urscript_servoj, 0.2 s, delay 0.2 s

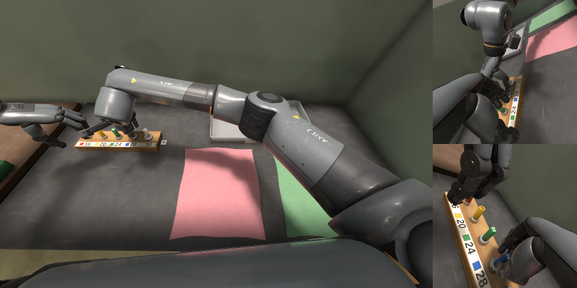R joints 85 2 -64 64 -134 66 -130, 524 288 869, 8 4 -100, 86 50 9, 16, tips 17 31 123, 25 63 125, 6 63 125, -14 63 121. L joints 0 58 32 116 101 -99 -38, 439 398 940, 4 -8 -100, -49 87 -9, 47, tips 17 -15 124, 26 -78 125, 6 -78 125, -15 -78 121. Torso joints 538. Base. Camera 124 -5 1284, 60 -5 -80, -8 -100 0
servoj([1.4864, 0.0436, -1.1201, 1.1199, -2.3414, 1.1563, -2.2608]) # right
rq_move(212) # right
set_thumb([0.017, 0.031, 0.123]) # right
set_index([0.025, 0.063, 0.125]) # right
set_middle([0.006, 0.063, 0.125]) # right
set_ring([-0.014, 0.063, 0.121]) # right
servoj([0.0042, 1.0072, 0.5620, 2.0213, 1.7596, -1.7315, -0.6584]) # left
rq_move(131) # left
set_thumb([0.017, -0.015, 0.124]) # left
set_index([0.026, -0.078, 0.125]) # left
set_middle([0.006, -0.078, 0.125]) # left
set_ring([-0.015, -0.078, 0.121]) # left
set_torso([0.538])
set_base([0.000, 0.000, 0.0000])

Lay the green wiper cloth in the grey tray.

servoj([1.4738, 0.0432, -1.1144, 1.1266, -2.3551, 1.1595, -2.2618]) # right
rq_move(214) # right
set_index([0.025, 0.062, 0.125]) # right
set_middle([0.006, 0.062, 0.125]) # right
set_ring([-0.014, 0.064, 0.121]) # right
servoj([0.0012, 1.0038, 0.5606, 2.0220, 1.7557, -1.7297, -0.6622]) # left
rq_move(130) # left
set_thumb([0.016, -0.015, 0.123]) # left
set_middle([0.006, -0.079, 0.125]) # left
set_torso([0.558])
set_base([0.000, 0.000, 0.0001])
